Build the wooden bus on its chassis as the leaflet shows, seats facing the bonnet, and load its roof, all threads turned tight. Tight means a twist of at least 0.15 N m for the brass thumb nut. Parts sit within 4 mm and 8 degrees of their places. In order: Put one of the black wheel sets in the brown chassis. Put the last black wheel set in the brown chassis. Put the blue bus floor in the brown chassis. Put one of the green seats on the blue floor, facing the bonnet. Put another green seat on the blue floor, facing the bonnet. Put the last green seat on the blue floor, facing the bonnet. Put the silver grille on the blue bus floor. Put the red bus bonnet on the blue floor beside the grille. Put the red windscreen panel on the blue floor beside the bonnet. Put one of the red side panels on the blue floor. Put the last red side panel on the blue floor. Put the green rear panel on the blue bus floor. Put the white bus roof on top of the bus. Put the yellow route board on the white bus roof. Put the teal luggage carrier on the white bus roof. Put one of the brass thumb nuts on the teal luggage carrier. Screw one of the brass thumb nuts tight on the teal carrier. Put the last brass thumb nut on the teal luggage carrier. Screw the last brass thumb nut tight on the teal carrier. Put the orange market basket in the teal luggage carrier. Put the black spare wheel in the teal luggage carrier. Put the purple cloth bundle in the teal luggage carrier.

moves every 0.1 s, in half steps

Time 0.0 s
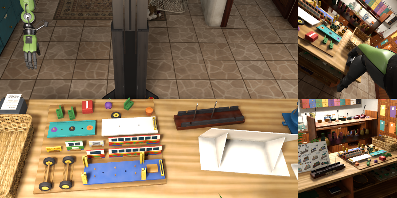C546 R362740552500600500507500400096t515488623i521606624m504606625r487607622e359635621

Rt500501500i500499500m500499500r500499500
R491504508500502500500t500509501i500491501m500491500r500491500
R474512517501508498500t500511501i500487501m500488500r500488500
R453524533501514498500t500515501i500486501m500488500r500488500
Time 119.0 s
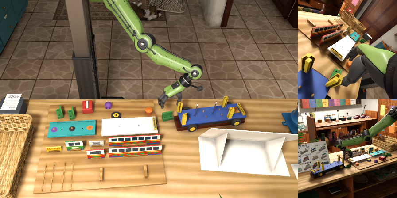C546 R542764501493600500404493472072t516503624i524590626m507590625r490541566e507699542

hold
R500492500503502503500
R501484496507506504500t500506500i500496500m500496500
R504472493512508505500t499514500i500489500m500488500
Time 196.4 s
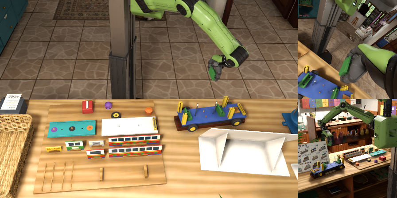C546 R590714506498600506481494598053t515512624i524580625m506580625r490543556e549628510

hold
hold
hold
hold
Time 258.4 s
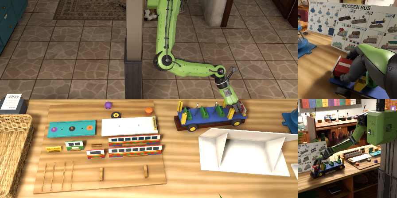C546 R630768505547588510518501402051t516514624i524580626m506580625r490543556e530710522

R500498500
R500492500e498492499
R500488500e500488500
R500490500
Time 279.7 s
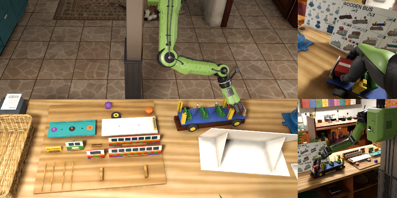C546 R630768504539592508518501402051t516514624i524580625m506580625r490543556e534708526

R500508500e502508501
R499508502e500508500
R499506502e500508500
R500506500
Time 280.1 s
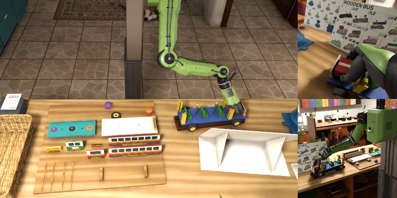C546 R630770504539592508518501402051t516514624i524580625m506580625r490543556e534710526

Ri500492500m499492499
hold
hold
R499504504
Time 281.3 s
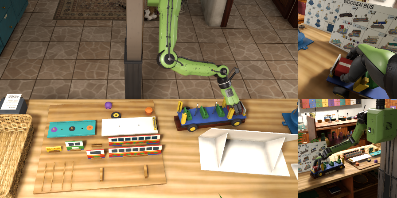C546 R630770505538592508518501402051t516515624i524581626m506581626r490543556e534710526

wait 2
Rt500513498i499493499m500493499
Rt500504500i500498500m500498500
Rt500499500i500501500m500501500
Rt500498500i500502500m500502500
Rt500497500i500503500m500503500
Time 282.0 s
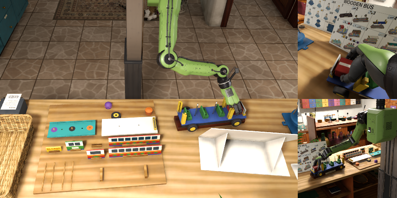C546 R630770505538592508518501402054t515513624i524582626m506582626r490543556e534710526

Rt500496500i500504500m500504500
Rt500493500i500506500m500507500r500498504
Rt500495500i500504500m500505500r500497506
Rr500497507
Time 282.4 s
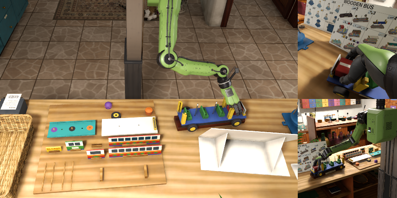C546 R630770505538592508518501402067t515507624i524588626m506589626r490541560e534710526

Rr500499506
hold
hold
Rr500501502
hold
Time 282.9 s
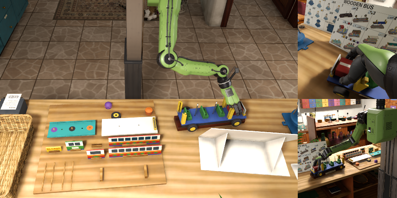C546 R630770505538592508517501402068t515506624i524588626m506589626r490540566e534710526

R500496500
R500482500m500499499e498484499
R499468502e500466500
R499458502e500456500
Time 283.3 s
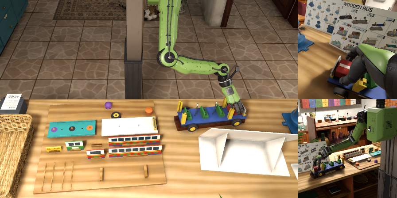C546 R630766505538592508517501402067t515506624i524588626m506588625r490541567e534707526

R499462502e500462500
R500474500r500500499e500474500
hold
hold
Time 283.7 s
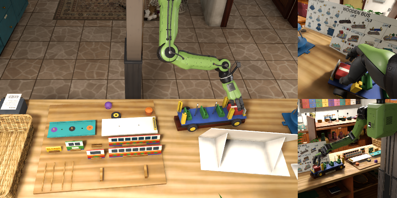C546 R630761505538592508517501402067t515506624i524588626m506588625r490541566e534701526

hold
hold
hold
R500476500496500499500
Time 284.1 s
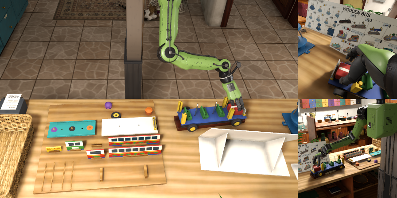C546 R630761505538592508517501402067t515506624i524588626m506588625r490541566e534701526

R500452497493500499500t500505500i499497499m500496500
R492432488486498501500t500513500i499490499m500488500
R480428474479494506500i500489500
R461446453473490516500t500511500i500488500m500488500
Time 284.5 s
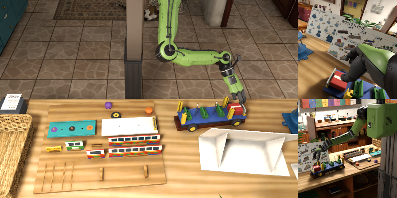C546 R628748502537593500520492402048t515516624i524580625m506579625r490541566e532694519

R448470435470486522500t500510500i500488500m500488500
R437484426472488523500t500509500i500488500m500489500
R431486427474494520500t500508500i500495500m500495500
R422484440477504520500t500503500i500496500m500497500
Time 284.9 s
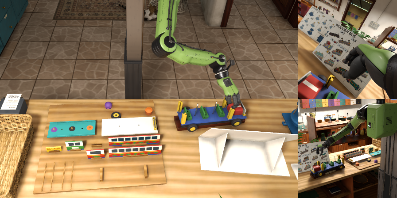C546 R615743486523596483529476407025t515526624i524566625m506566625r490541566e527677507

R415484457479512518500t500499500i500499500m501500500
R406488476480520517500t500503499i500496499m500497499
R399492488481524515500t500502500i500499500m500499500
R396494491482526514500t500506499i500498500m500498500
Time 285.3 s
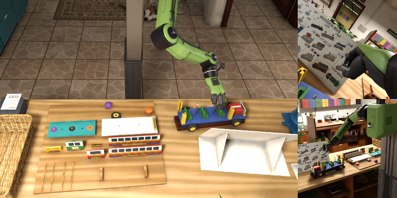C546 R592740479507594466520465409020t515529624i524564625m506564625r490541566e526663500

R394492490481528513500t501511497i499496499m500496499r500500497
R394496487481526513500t500499500i500501500m500501500r500499500
R395500483482524511500
R398506477485520511500r500500502
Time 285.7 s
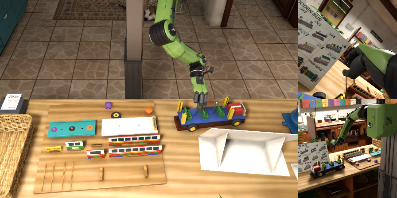C546 R573739475495589455509455411017t515532623i524564625m506564625r490540565e524657499

R404510469485518511500m500501501
R418520454491514511500
R428534440496510507500
R436542428502508507500
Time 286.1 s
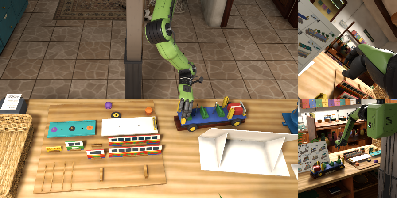C546 R553745463483585450503450413021t515529624i524565625m506565626r490540566e520656499

R441542424506504505500
R451542422510498504500
R459540422516492500500
R465536424518490500500
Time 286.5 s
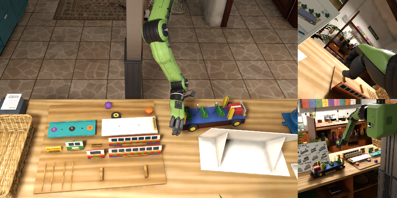C546 R543754447482589458506458409021t515529624i524565625m506565626r490540566e516657500

R468530424520488499500
R471524430521488497500
R475518435522486496500
R477510445522486493500
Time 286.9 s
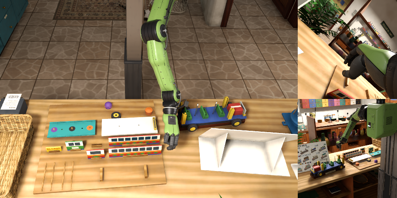C546 R537759432487595471514473405021t515529624i524565625m506565626r490540566e515658501

R476504452522486493500
R471504464524486491500
R463502475525488490500
R452496488526488491500
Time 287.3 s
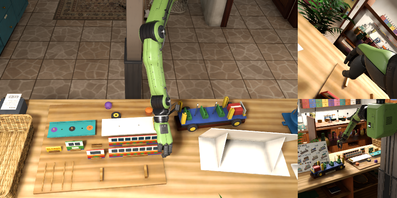C546 R531760426494599486521487403021t515529624i524565625m506565626r490540566e513660502

R443488495526488491500
R432480504528488493500
R430470513528490495500
R440468517524494497500
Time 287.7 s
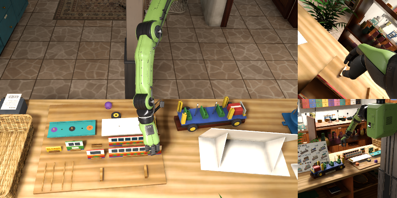C546 R516755428499600508530507405021t515529624i524565625m506565626r490540566e510660503

R456474514518496497500
R475484510511498499500
hold
hold
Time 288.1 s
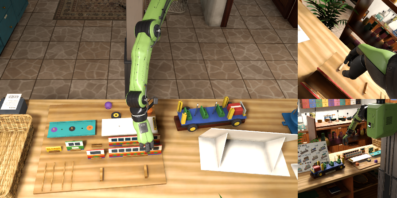C546 R512752430500599514531514406021t515529624i524565625m506565626r490540566e509659503

hold
B499500499
B490500491
B475501477
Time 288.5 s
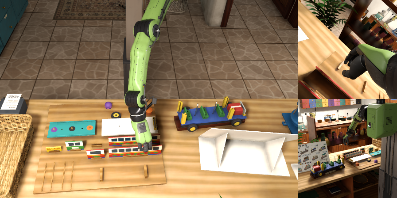C546 R507752430499599514529514405021t515529624i524565625m506565626r490540566e507658503

R492500501 B460501462
R480502501 B452502455
B452502454
B460502461
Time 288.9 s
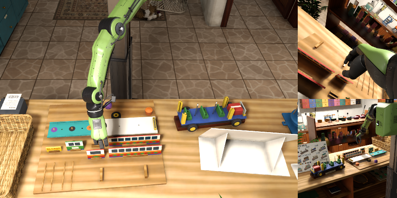C546 R460753433503599514517514402021t515529624i524565625m506565626r490540566e473659506

B476501478
R518496500
R521498497
hold
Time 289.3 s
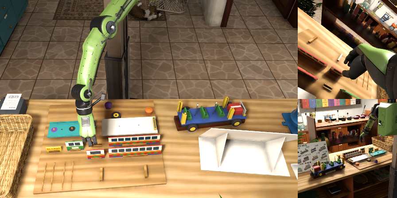C546 R454752434502599514515513402021t515529624i524565625m506565626r490540566e463659508

R500500500
hold
hold
hold
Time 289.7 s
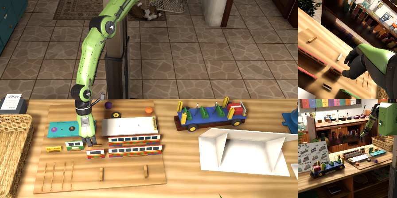C546 R453752435503599514514514402021t515529624i524565625m506565626r490540566e463658507

hold
hold
hold
hold
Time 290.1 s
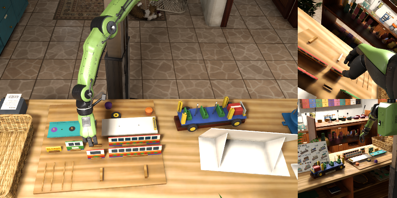C546 R454752434502599514514514402021t515529624i524565625m506565626r490540566e463659507

R499508502e500510500
R502524501e500526500
R503540500e500540500
R501546498e500546500
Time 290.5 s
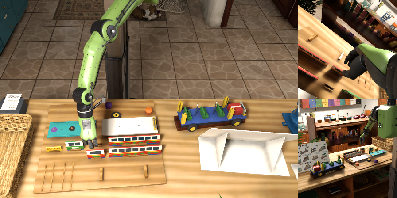C546 R454758435502599514514514402021t515529624i524565625m506565626r490540566e463663507

R498540499e500542500
R498526499e500528500
hold
hold
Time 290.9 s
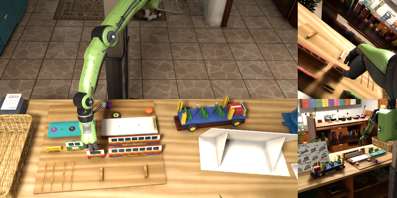C546 R454763434502599514514514402021t515529624i524565625m506565626r490540566e463670507

hold
hold
hold
R500520500492504503500
R503538500485506505500
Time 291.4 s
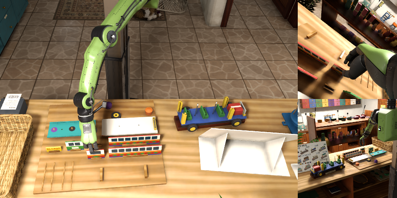C546 R454764434502599512513512402021t515529624i524565625m506565626r490540566e463670508

R504542501483504504500
R500536500486502501500
R500534503489502501500
R502530504492502501500
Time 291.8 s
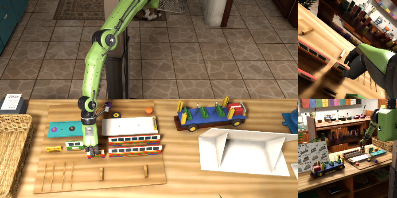C546 R454772434500600503511503401021t515529624i524565625m506565626r490540566e462678511

R502518504
hold
hold
R500500500t500503500i500497500m500495499
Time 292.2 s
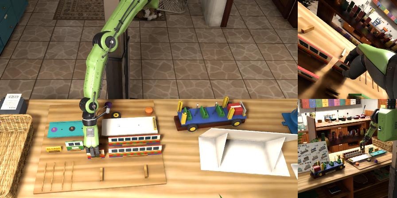C546 R454775434500600500510500401021t515529624i524565625m506565626r490540566e463680512

Rt500504500i500496500
Ri500496500m500495500
Rt500503500i500496500m500496500
Rt500503500i500496500m500496500
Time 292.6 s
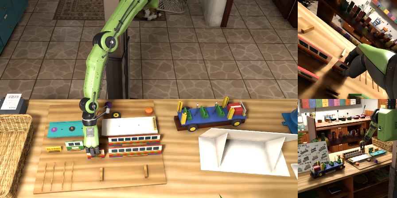C546 R454775434500600500510500401011t515533624i524560625m506559625r490540566e463680512

Rt500503500i500496500m500495500
Rt500503500i500495500m500496500
Rt500503500i500495500m500496500
Rt500503500i500495500m500495500
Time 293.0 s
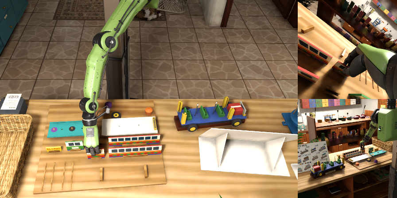C546 R454775434500600500510500401004t515536624i524555625m506555625r490540566e463680512

Rt499500500i500498500m500499500
Rt500504499i499499499m500499499r500500499
Rt501509497i499498499m500497498r500500497
Rt501512496i499497498m499496497
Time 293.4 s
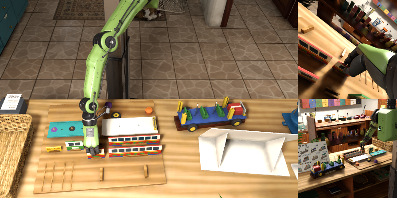C546 R454775434500600500510500401002t515537624i524554625m506554625r490540565e463680512

Ri499496498r500500497
Ri499494498m499494497r500500497
hold
Rr500500497
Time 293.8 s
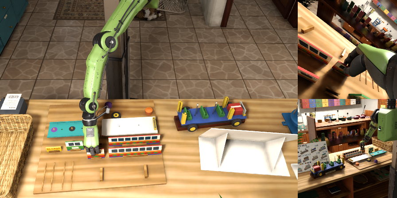C546 R454775434500600500510500401001t515538624i524553625m506554625r490541561e463680512

R500498500r500501497
R500490500503500500500
R498476499506498500500r500501497
R498452496514496496500
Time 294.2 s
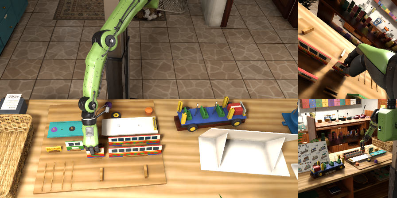C546 R454772434501600503511503401001t515538624i524553625m506553625r490542557e462678511

R500432494521494494500
R501422496525492490500m500495498r500501499
R508422494522486487500
R532428488516474490500
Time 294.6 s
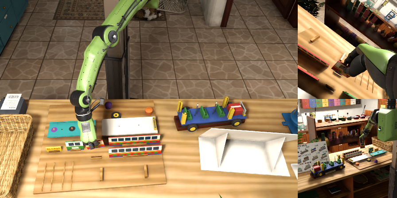C546 R455756433506598519520518404001t515538624i524553625m506553625r490543556e464669507

R560440481507462495500
R585464479498452499500
R601486485493446502500
R609502494492444501500
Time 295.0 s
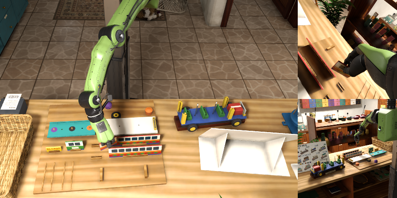C546 R471749430500598520549517414001t515538624i524553625m506553625r490543556e472666502

R611506501491444498500
R610506511491444495500
R610502520494444495500
R610498530497444495500
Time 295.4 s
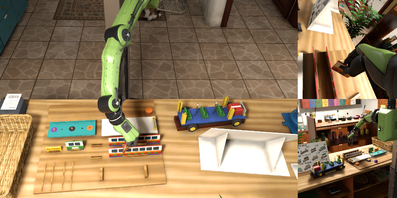C546 R497751432495599512583511445001t515538624i524553625m506553625r490543556e478664499

R609494537498444493500
R602490544501446493500
R598486552504446490500
R595482559506448490500
